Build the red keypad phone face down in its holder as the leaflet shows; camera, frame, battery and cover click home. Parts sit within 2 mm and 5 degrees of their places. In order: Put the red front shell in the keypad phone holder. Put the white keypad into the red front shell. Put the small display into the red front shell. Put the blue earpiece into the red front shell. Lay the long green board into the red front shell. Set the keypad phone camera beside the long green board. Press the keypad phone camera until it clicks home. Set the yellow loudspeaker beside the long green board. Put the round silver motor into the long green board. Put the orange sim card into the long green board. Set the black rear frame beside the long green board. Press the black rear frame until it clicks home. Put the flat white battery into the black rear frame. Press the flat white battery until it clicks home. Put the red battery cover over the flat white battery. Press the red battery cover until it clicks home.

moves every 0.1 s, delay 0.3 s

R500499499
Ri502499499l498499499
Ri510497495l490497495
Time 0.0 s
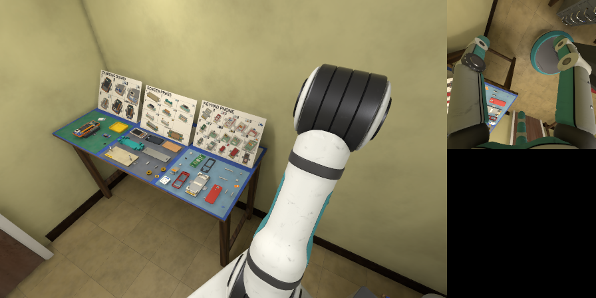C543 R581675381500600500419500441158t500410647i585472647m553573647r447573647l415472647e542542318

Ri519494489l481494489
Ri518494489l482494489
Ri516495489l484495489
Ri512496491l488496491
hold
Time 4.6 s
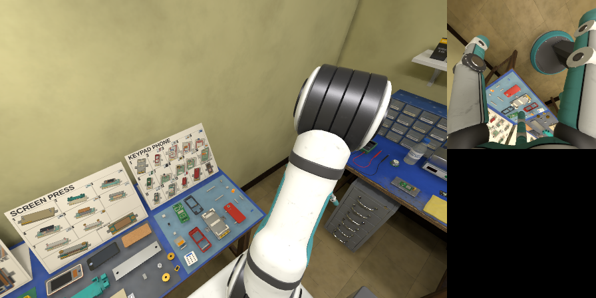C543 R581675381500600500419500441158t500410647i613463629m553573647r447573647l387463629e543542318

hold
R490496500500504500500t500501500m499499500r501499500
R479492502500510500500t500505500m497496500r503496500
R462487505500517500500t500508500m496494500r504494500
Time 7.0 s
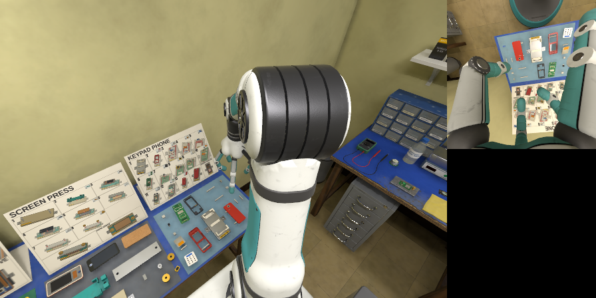C543 R514652390500600500410500543063t500458644i613463629m523531640r477531640l387463629e521535304

Rt500501498i500500499m500501500r500501500l500500499
Ri500500499m501502501r499502501l500500499
Ri501500499l499500499
hold
hold
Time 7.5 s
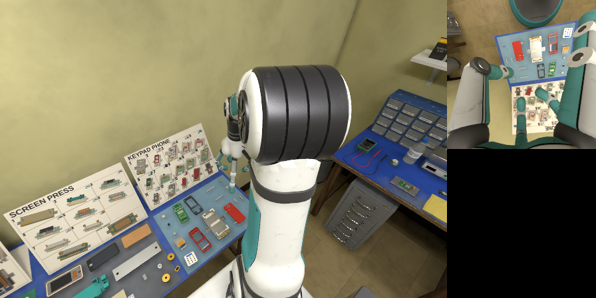C543 R515652390500600500410500543052t500466640i611464630m520527638r480527638l389464630e521535304

hold
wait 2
R501501499
R501505499e500506500
R501512500e500514500
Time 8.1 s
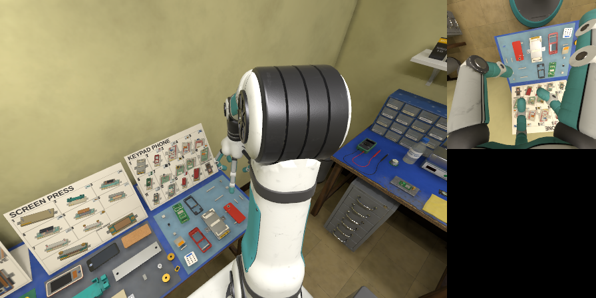C543 R515652390500600500410500543059t500462639i613464629m522530640r478530640l387464629e521535304

R501519500e500520500
R500524499e500522502
R500526499e500522503
R501522499e500521501
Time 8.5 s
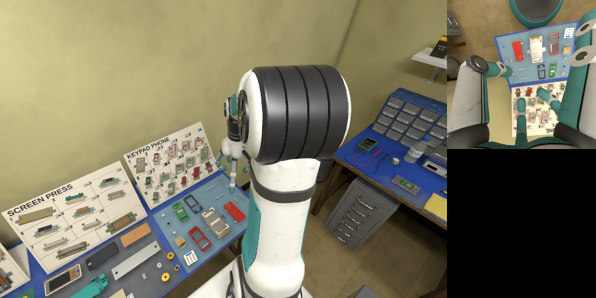C543 R515652390500600500410500543059t500462639i613464629m522530640r478530640l387464629e521534304

R501519500e500520499
R501520500e500520500
R500520499e500520500
R500519499e500520499
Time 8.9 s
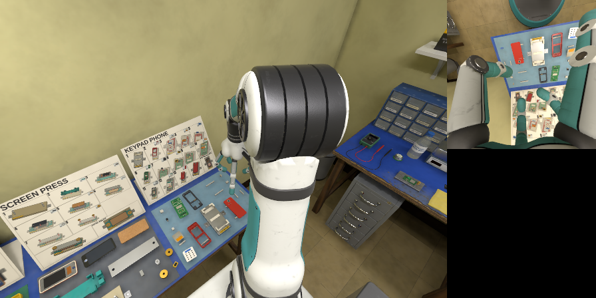C543 R515653390500600500410500543059t500462639i613464629m522530640r478530640l387464629e521534305

R501518499e500520499
R501519500e500520500
R501518500e500520499
R501513499e500520496
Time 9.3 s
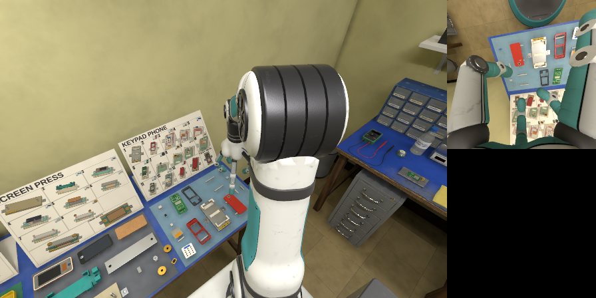C543 R514654390500600500410500543059t500462639i613464629m522530640r478530640l387464629e521534305

R501505499e500512496
hold
R500500500
hold
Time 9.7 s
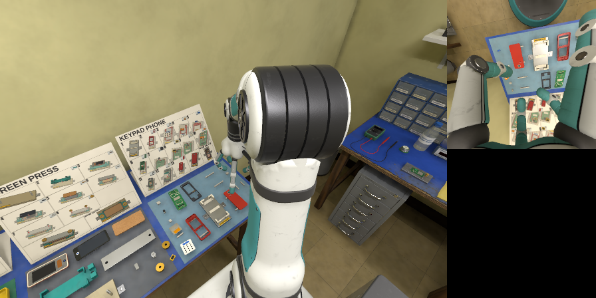C543 R515652390500600500410500543059t500462639i613464629m522530640r478530640l387464629e521534304

hold
R496506495500496500500
R489515490500490500500
R480526483500482500500
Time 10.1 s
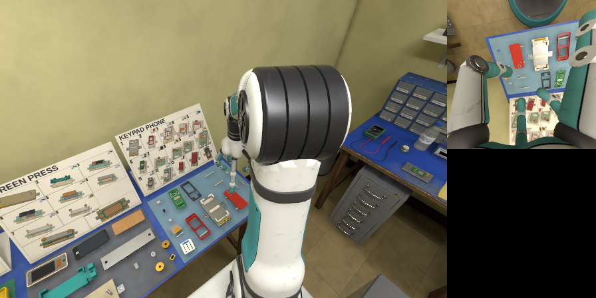C543 R515652390500600500410500543059t500462639i613464629m522530640r478530640l387464629e521535304

R472534478500475500500
R469539475500471500500
R468541474500470501500
R468541474500471501500
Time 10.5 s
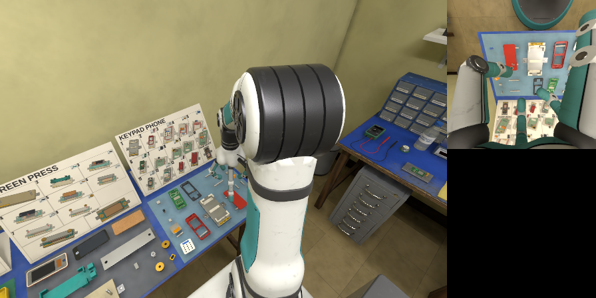C543 R508660385501600500403501525059t500462639i613464629m522530640r478530640l387464629e520535305

R468541474500471501500
R468541474500471501500
R469539475500472501500
R472534478500475501500
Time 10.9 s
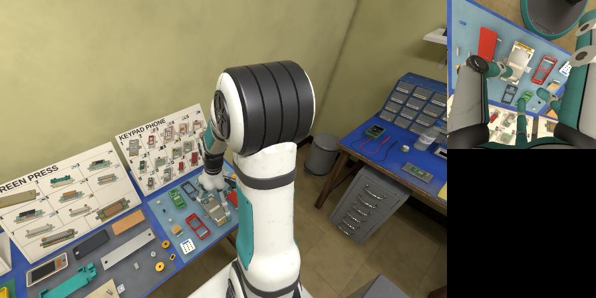C543 R494678374501600500402501480059t500462639i613464629m522530640r478530640l387464629e515537311

R478528482500479501500
R485519487500486501500
R492512492500492501500
R497507497500496501500
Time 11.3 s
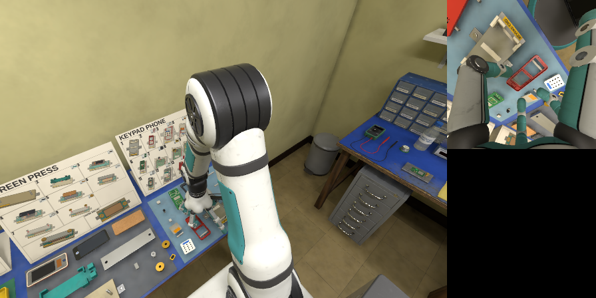C543 R481694364501600500418500443059t500462639i613464629m522530640r478530640l387464629e505542320

R500505499
R501503500
R501502500
hold
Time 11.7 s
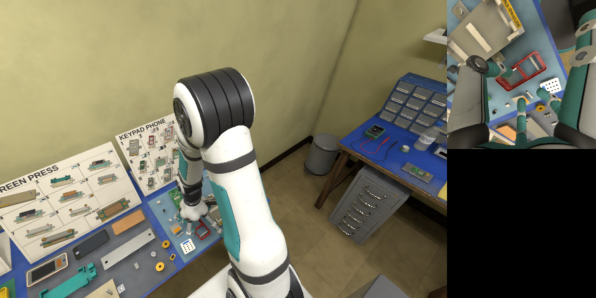C543 R477700362500600500425500434059t500462639i613464629m522530640r478530640l387464629e500545323

hold
hold
R501509500
R502519501
R501521501
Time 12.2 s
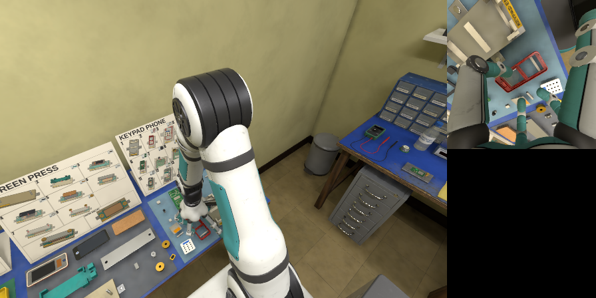C543 R477701362500600500424500434059t500462639i613464629m522530640r478530640l387464629e500546324

R501517500501500500500
R501512499
R501507499
R501503500
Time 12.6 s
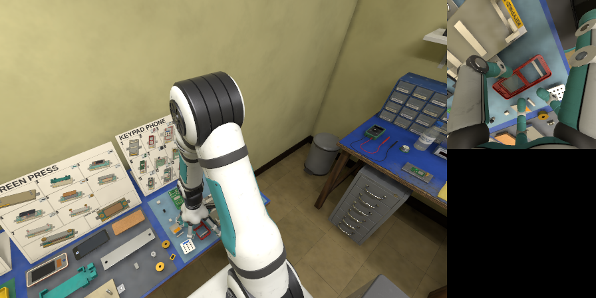C543 R477707362500600499424499434059t500462639i613464629m522530640r478530640l387464629e497550330

R501501500
hold
hold
hold
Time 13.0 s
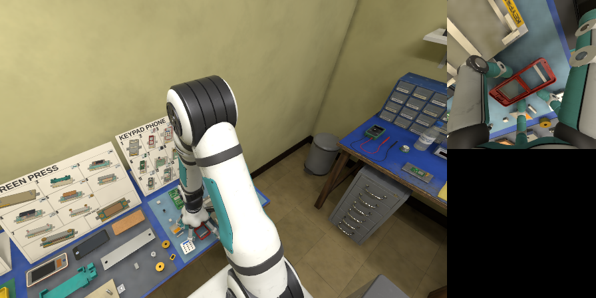C543 R477711362500600500425500434059t500462639i613464629m522530640r478530640l387464629e495552332

R501499499t500504496m498498496r502498496
Rt500507493m498497494r502497494
Rt500505494m498497494r502497494
Rt500502500m500500501r500500501
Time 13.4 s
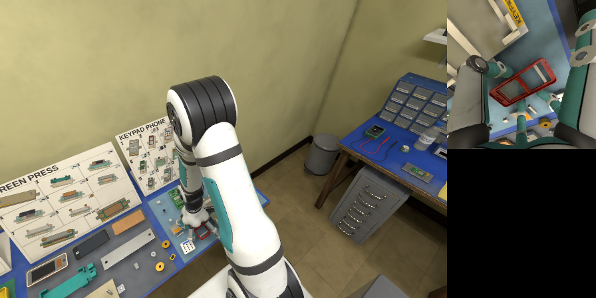C543 R477711362500600500425500434059t500462639i613464629m522530640r478530640l387464629e495553333

Rt500501503i497501502m499498502r501498502l503501502
Rt500502502i494502505m499497501r501497501l506502505
R501496500t500503499i494502505m498496498r502496498l506502505
R501494500i494502505l506502505
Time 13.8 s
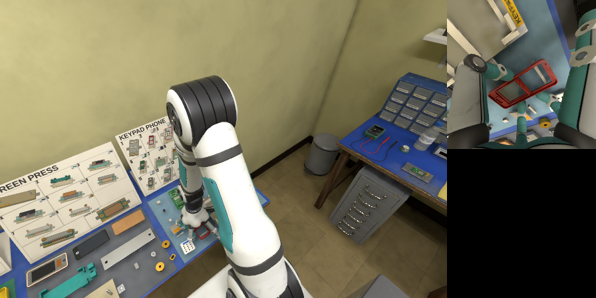C543 R477711362500600500425500434054t500466635i613464629m520529635r480529635l387464629e495552332

R502491499t500504497i494502505l506502505
R502488499i494502504l506502504
R501488500i494502504l506502504
R500490500i493502504l507502504
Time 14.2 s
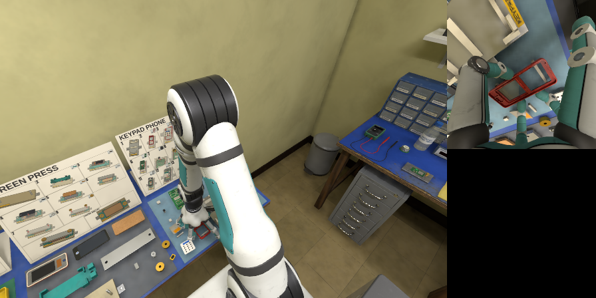C543 R477710362500600500425500434053t500465637i606466634m520528636r480528636l394466634e495552332

R500490500
R501490500i495501503l505501503
hold
hold
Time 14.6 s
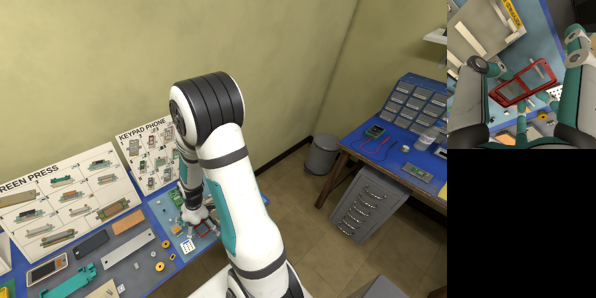C543 R477705362500600500424500434053t500465636i599468640m520528636r480528636l401468640e497549328

hold
hold
R507496506500501500500
R514493514500502500500
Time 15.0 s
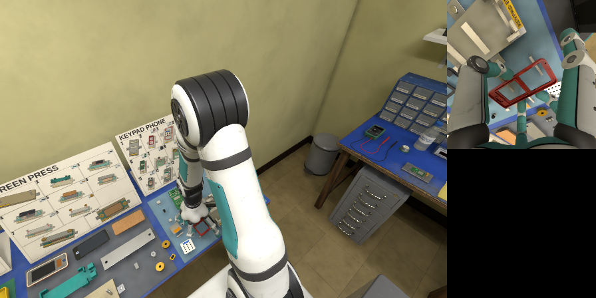C543 R477703362500600500425500434053t500465636i594469642m520528636r480528636l406469642e499547326

R522493525500502500500
R528495532501502500500
R530500533501503500500
R526504529
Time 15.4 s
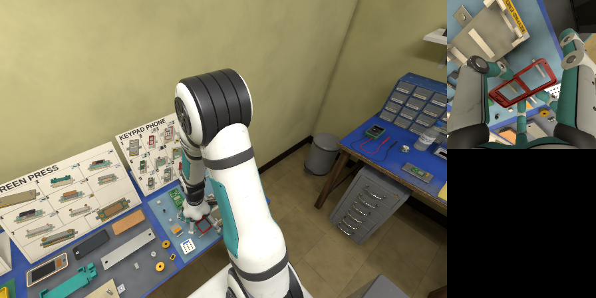C543 R480702365500600500424500435053t500465636i594469642m520528636r480528636l406469642e501547327

R518506519501502500500
R510507510
R504507503
R501506500
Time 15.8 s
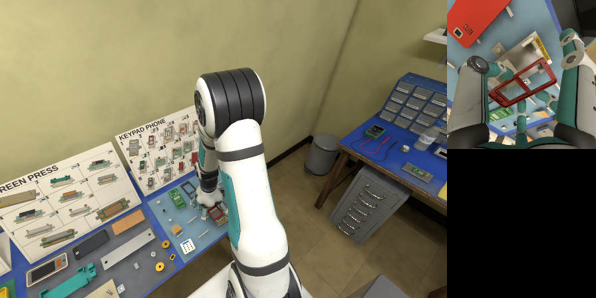C543 R491702378500600501422500438053t500465636i594469642m520528636r480528636l406469642e507549333

hold
hold
R501500499
hold
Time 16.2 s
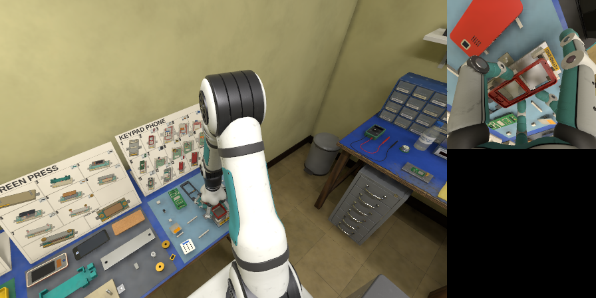C543 R494705381500600501421501439053t500465636i594469642m520528636r480528636l406469642e507551336

hold
hold
hold
Rt500505498i499501501m500497499r500497499l501501501
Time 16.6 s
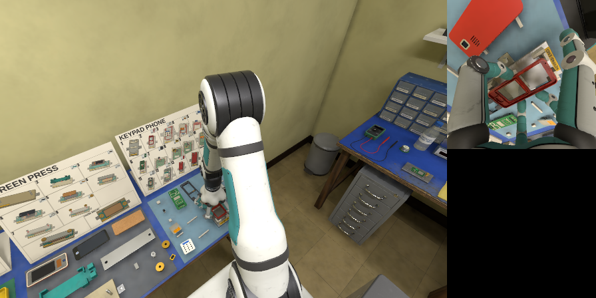C543 R494705381500600502421501439053t500466636i594469643m520528636r480528636l406469643e507552337

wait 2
R501501500499500500500
R501503500
R501505500
R500506500
R500506500
R501505499
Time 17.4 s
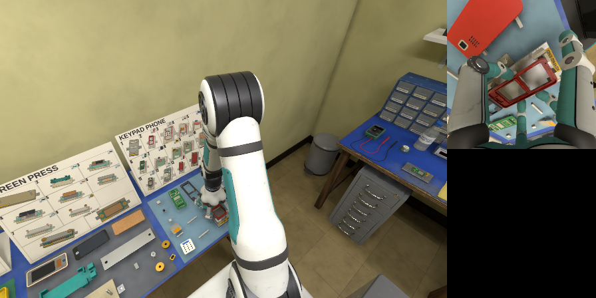C543 R494706381500600500421500439053t500466636i593470643m520528636r480528636l407470643e507552337

R501504499
R501503499
hold
hold
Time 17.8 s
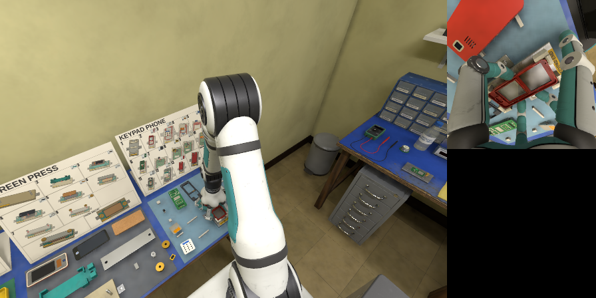C543 R494709381500600501421500439053t500466636i593470643m520528636r480528636l407470643e506554339

R500499499t500502499m500498500r500498500
R500498499t500501500m500499500r500499500
R501497500t500500501m500500501r500500501
R501495500t500499501m501501501r499501501
R501495499t500499502m501501502r499501502
R501494499t500499502m501501502r499501502
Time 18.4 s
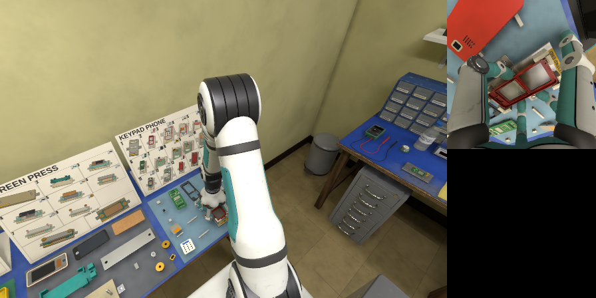C543 R494709381500600501421500439054t500465636i593470643m520528636r480528636l407470643e506554340

R501493499t500499502m502502503r498502503
R501490499i505498497r499501502l495498497
R500483500i512496492r499501501l488496492
R500479500t500499500i513496491l487496491
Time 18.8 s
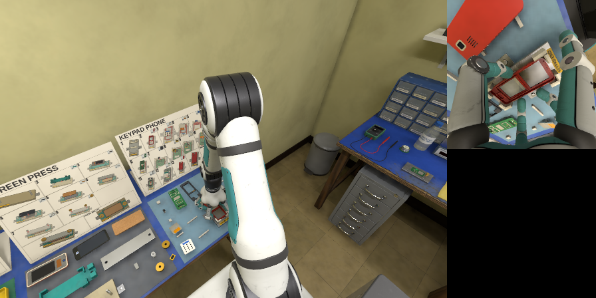C543 R494707381500600501421500439057t500463639i593470643m522530639r479530639l407470643e507553338

R501483499t500498501i512496491l488496491
R501491499i509497493l491497493
R501496500i506498495l494498495
Ri504499497l496499497
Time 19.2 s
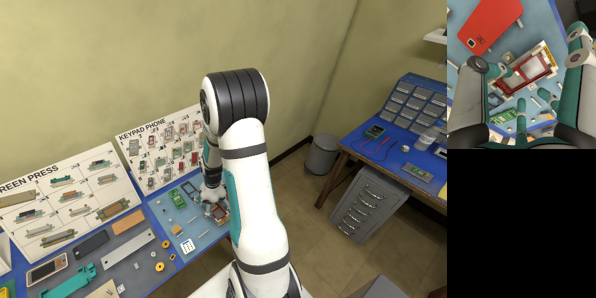C543 R494700381500600501421500439060t500463640i604466636m523531640r477531640l396466636e508549334

Ri502499498l498499498
hold
R501498499
R501490499i503499497l497499497
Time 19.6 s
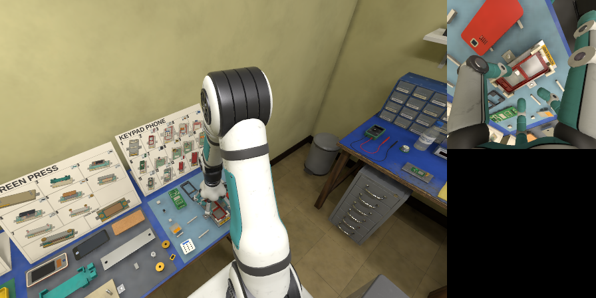C543 R494699381500600501421500439062t500461641i612464630m523531640r477531640l388464630e509548332

R501481499i503499498l496499496
R501471499
R500467499
R500473500i501500499l497499497
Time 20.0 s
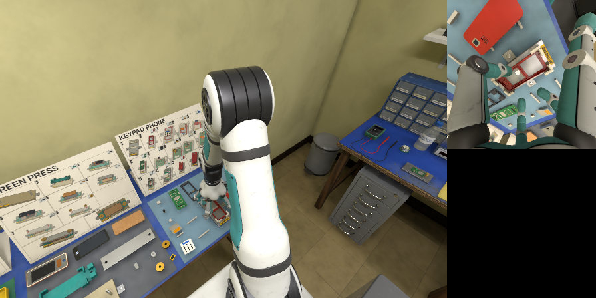C543 R494696381500600501421500439062t500461641i610464631m523531640r477531640l390464631e509547330

R500484500
R501492500
hold
hold
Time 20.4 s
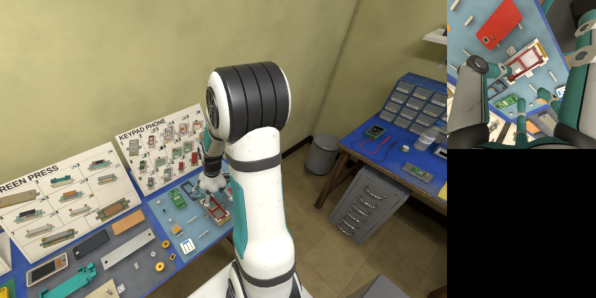C543 R494684382500600501421500439062t500461641i612464630m523531640r477531640l389464631e512542322

hold
B496500500
B485502500
B475503500
R502498497500499501500 B474503499
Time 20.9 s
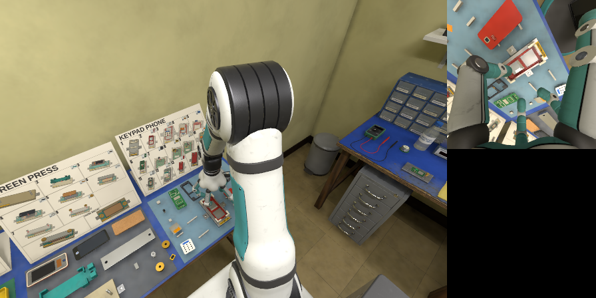C543 R494683381500600501421500439062t500461641i612464629m523531640r477531640l388464630e512541320

B484501499
hold
R498502504
hold
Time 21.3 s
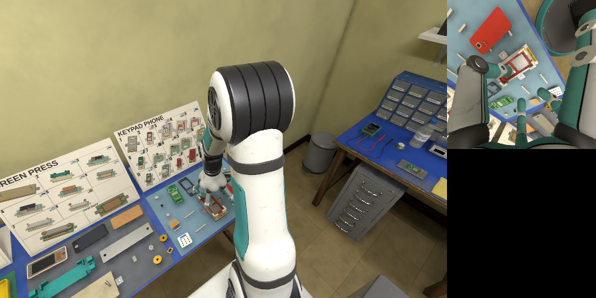C543 R494683381499600501421500439062t500461641i612464629m523531640r477531640l388464630e512541320

hold
hold
hold
hold
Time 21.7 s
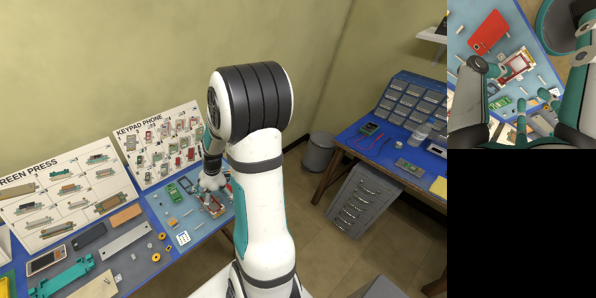C543 R494684381499600500421500438062t500461641i612464629m523531640r477531640l388464630e513541320

hold
R497502495500507500500t500503496m498498497r502498497l499499499
R492504489500515500500t500503498m498498499r501498499l499500499
R485508482500526500500t500505498i495501504m497497499r502497499l502501502
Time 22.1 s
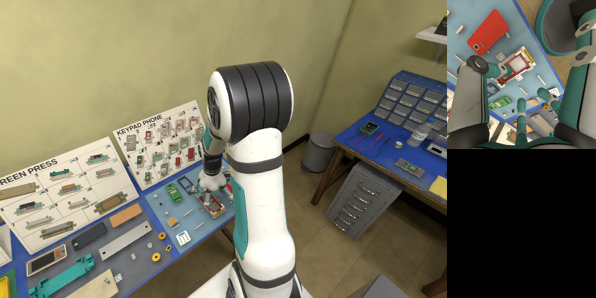C543 R494683381499600500421500438062t500461641i612464629m523531640r477531640l388464630e512541320

R479511477500535500500t500501498i501500500m499499498r501499498l499500499
R477512474500540500500t500501500i500500501m499499499r501499499l500500499
R476512473500541500500t500502500i496501504m499498499r502498499l503501502
R476513473499541500500t500499500i501500499m501501500r499501500l498499498
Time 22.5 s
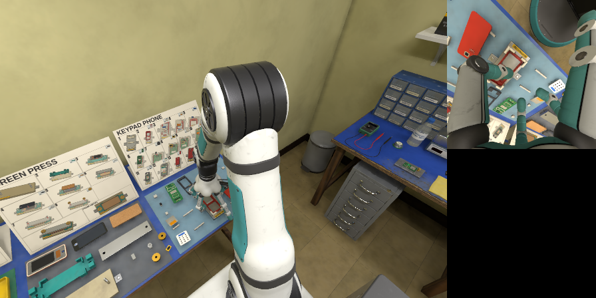C543 R489686376500600500407500464055t500465638i610464631m521529639r479529639l389464631e511541320

R477513473499540501500m501501499r499501499
R477512474500540501500m501501499l496499497
R477512474500540500500l497499497
R479512476500537500500i504498496
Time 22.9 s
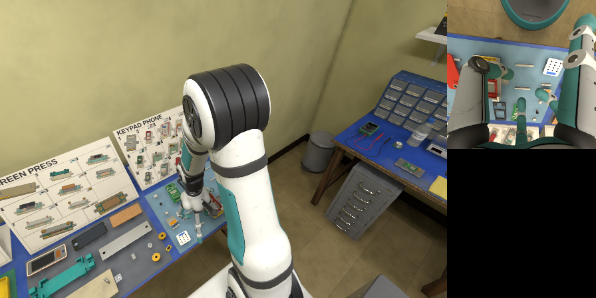C543 R478692365501600500403501524053t500466637i610465632m520528637r480528637l392465633e505542319

R483510479500532501500
R488506485500524501500i503499497
R493504490499515501500i501500499
R497503495500507501500
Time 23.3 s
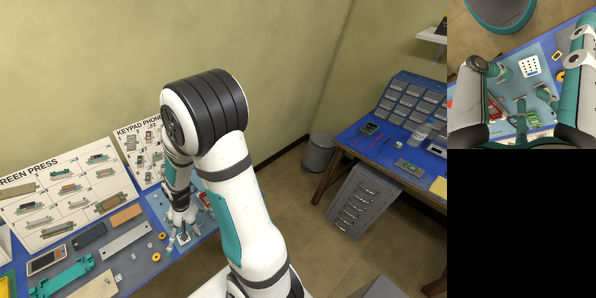C543 R468698354501600500431500572055t500464637i611464631m521529637r479529636l388464630e497544318

R500504498
R501503500
R501502500
hold
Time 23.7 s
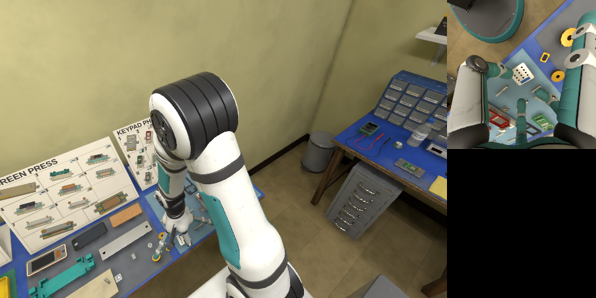C543 R465700350500600500446500584055t500464637i612464630m521529637r479529636l387463629e494545318

hold
hold
R502510501497501503500
R502520503495501506500
R502521503497500505500
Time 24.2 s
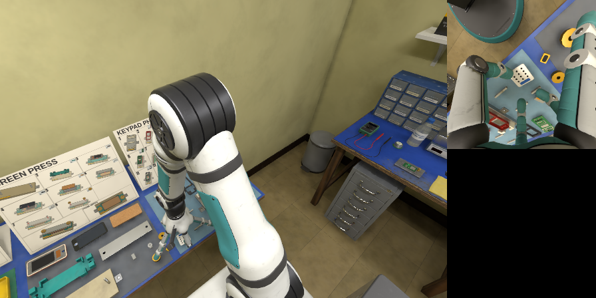C543 R465701350500600500446500584055t500464637i611464631m521529637r479529636l387463629e493546319

R501517501i502499498
R500512499
R500507499
R501503499i500500499
